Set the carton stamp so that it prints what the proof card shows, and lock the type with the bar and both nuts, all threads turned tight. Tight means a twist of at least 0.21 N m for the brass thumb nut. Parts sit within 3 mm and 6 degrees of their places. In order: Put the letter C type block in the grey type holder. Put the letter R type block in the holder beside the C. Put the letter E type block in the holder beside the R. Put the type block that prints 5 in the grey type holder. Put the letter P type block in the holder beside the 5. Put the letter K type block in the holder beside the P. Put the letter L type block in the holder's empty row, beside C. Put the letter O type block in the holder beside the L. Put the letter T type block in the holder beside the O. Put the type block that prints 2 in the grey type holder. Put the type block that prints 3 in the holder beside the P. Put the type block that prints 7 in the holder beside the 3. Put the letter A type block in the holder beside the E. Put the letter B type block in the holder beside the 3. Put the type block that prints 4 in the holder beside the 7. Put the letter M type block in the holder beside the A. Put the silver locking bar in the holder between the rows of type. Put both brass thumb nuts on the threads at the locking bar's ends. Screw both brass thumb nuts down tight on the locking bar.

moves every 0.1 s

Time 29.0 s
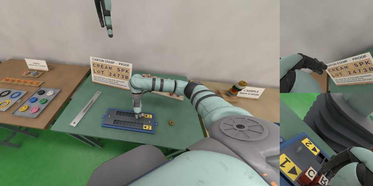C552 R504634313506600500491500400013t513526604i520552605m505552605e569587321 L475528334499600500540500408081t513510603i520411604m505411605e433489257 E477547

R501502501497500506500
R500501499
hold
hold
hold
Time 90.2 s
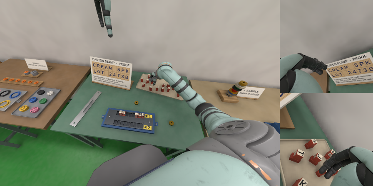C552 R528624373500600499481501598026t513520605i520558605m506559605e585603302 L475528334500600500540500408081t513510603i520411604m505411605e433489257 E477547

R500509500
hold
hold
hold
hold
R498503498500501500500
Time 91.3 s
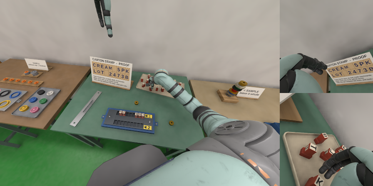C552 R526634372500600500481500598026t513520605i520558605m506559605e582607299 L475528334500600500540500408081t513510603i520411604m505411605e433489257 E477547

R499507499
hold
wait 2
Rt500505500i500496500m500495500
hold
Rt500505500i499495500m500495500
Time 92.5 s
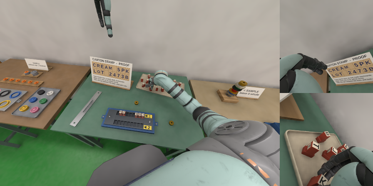C552 R525636373500600500481500598015t513525605i520553605m506553606e582608299 L475528334500600500540500408081t513510603i520411604m505411605e433489257 E477547

Rt502517493i499493497m499493496
Rt502516494
R499491498i498491497m500491497
R499479498
R496468495499493501500
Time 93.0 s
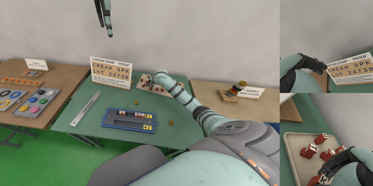C552 R525632372500600500481500598013t513527604i520552605m506552605e582607300 L475528334500600500540500408081t513510603i520411604m505411605e433489257 E477547

R488461488498481502500
R479464480496469503500
R471476472495461503500e501489510
R467486469494457503500e494493510
R466491469493456502500e488493514
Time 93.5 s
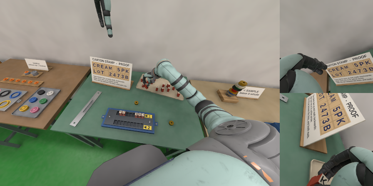C552 R515618363498600494436504577013t513527604i519552605m506552605e584601305 L475528334500600500540500408081t513510603i520411604m505411605e433489257 E477547

R467493470493456501500e482491517
R468494471493456500500e476490519
R469495472493456499500e471488521
R469495472493456498500e466486522
R469495471494456497500e460484521
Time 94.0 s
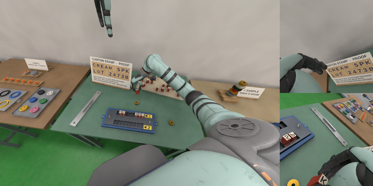C552 R497615345511598483401511496013t513527604i519552605m506552605e570594316 L475528334499600500540500408081t513510603i520411604m505411605e433489257 E477547

R469495471495457496500t500516495e456482519
R469495470496457495500e452481516
R468496469497457495500
R467497468498457494500
R466497466499457494500
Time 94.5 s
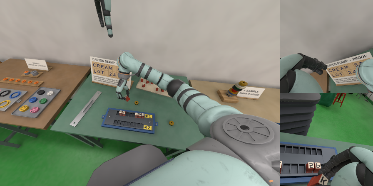C552 R481614330532595495438517424013t512526604i519552605m506552605e545584323 L475528334499600500540500408081t513510603i520411604m505411605e434489257 E477547

R465502465500458494500
R466510464501461495500e444480490
R474517471502470496500e457489487
R487522485501484498500e476502488
R496519495500495500500e491506493
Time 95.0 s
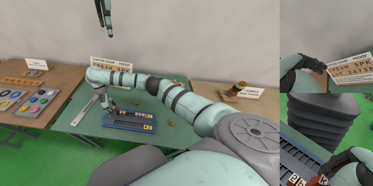C552 R467622316537591517495521402013t512526604i519552605m506552605e521577319 L475528334500600500540500408081t513510603i520411604m505411605e434489257 E477547

R501509499e499503498
hold
hold
hold
R501505500499499502500
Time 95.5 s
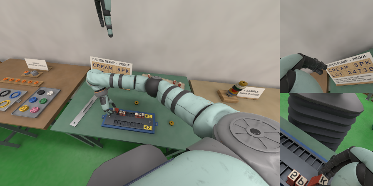C552 R467624315536592517495521402013t512526604i519552605m506552605e520578318 L475528334500600500540500408081t513510603i520411604m505411605e434489257 E477547

R502512501497499503500
R503513501
R503510501499500501500
R502507500e501501500
R501503499e499497501
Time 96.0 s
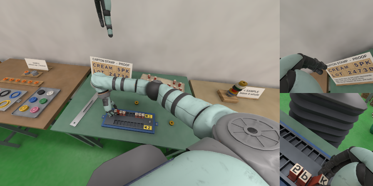C552 R468631316533593515495517402013t512526604i519552605m506552605e521582317 L475528334500600500540500408081t513510603i520411604m505411605e434489257 E477547

R499501498e498498500
R497500497
R497500497
R498499497500500502500
R502499499497501508500
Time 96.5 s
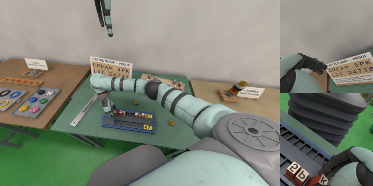C552 R467632316532594515495517402013t512526604i519552605m506552605e521581317 L475528334500600500540500408081t513510603i520411604m505411605e434489257 E477547

R506500501493502515500t502516495i500493498m499491496
R508502502491503519500
R509503503490502520500
R508503502492501517500
R506504501494501512500
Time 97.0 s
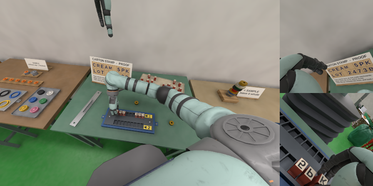C552 R469633317502600500489500401013t513526604i521552605m505552605e536592317 L475528334500600500540500408081t513510603i520411604m505411605e433489257 E477547

R503503501
hold
hold
R500499498
hold
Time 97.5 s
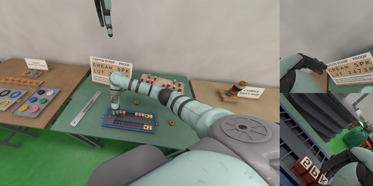C552 R470634317497600497489496401013t513526604i521552605m505552605e538594316 L475528334500600500540500408081t513510603i520411604m505411605e434489257 E477547

R500499499
hold
Rt501513496i499494498m500494497
Rt500504499i500498500m500498499
Rt500499500i500501500m500501500
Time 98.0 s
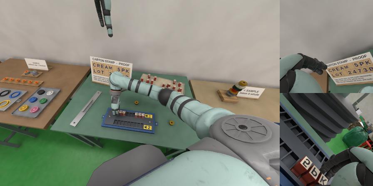C552 R470634317497600497489496401015t513525605i521553605m506553605e538594316 L475528334500600500540500408081t513510603i520411604m505411605e434489257 E477547

Rt500499500i500501500
Rt500498500i500502500m500501500
Rt500498500i500502500m500502500
Rt500495500i500505500m500506500
Rt500496500
Ri499503500m500503500
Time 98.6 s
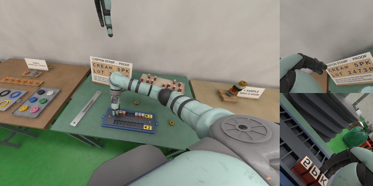C552 R470635317497600497489496401026t513520605i521558605m506559606e538594316 L475528334500600500540500408081t513510603i520411604m505411605e434489257 E477547

hold
R500496499
R500486499
R502476502500501501500
R511472514500505502500
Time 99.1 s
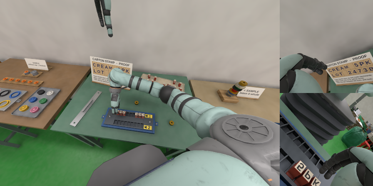C552 R471628319496600497487496401026t513520605i520559605m506559606e539591318 L475528334500600500540500408081t513510603i520411604m505411605e434489257 E477547

R521473529501511502500
R529480541501515503500e529492508
R534487547502518503500e531496504
R536492549502521503500
R535493549503522503500
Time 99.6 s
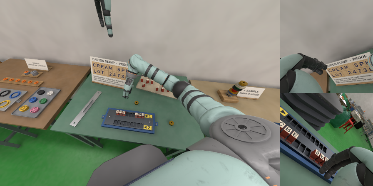C552 R487620343490599502455497411026t513520605i520559605m506559606e555587322 L475528334500600500540500408081t513510603i520411604m505411605e433489257 E477547

R535493549504523504500
R534494548504523503500
R534494548504523503500
R534495549505523502500
R535496549505521501500
